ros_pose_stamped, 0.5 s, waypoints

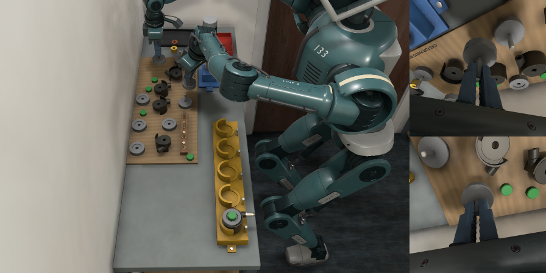R 600 -292 105, 0 0 -100, 0 100 0, 6. L 485 -153 107, 26 -23 -94, 66 76 0, 6. Base. Camera 454 949 1049, -2 -66 -75, -100 2 0
right_pose: {position: {x: 0.5998, y: -0.2924, z: 0.1055}, orientation: {x: 0.001, y: 1.000, z: 0.000, w: 0.001}}
right_gripper: {position: 0.0064}
left_pose: {position: {x: 0.4855, y: -0.1532, z: 0.1072}, orientation: {x: 0.344, y: 0.922, z: -0.062, w: 0.165}}
left_gripper: {position: 0.0064}
base: {forward: 0.0000, left: 0.0000, turn_left: 0.000}

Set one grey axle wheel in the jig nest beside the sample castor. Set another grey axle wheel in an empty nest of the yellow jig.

right_pose: {position: {x: 0.5123, y: -0.1344, z: 0.1341}, orientation: {x: 0.001, y: 1.000, z: 0.001, w: -0.001}}
right_gripper: {position: 0.0003}
left_pose: {position: {x: 0.4408, y: 0.0188, z: 0.1416}, orientation: {x: 0.217, y: 0.962, z: -0.038, w: 0.160}}
left_gripper: {position: 0.0000}
